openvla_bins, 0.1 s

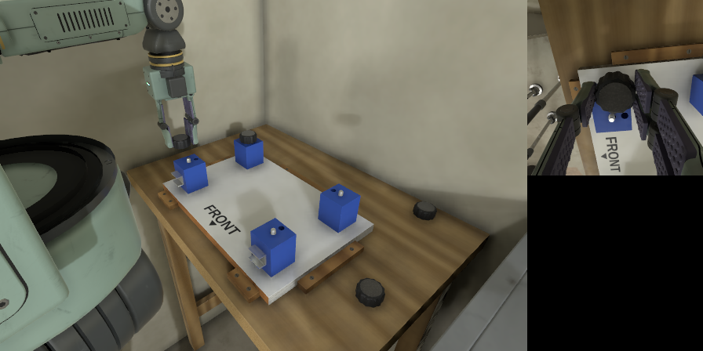R -181 -86 680, 1 84 55, 85 -30 44, 38. Base. Camera 410, -2 -84 -54

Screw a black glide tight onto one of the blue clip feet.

131 131 123 127 94 106 60 128 128 128
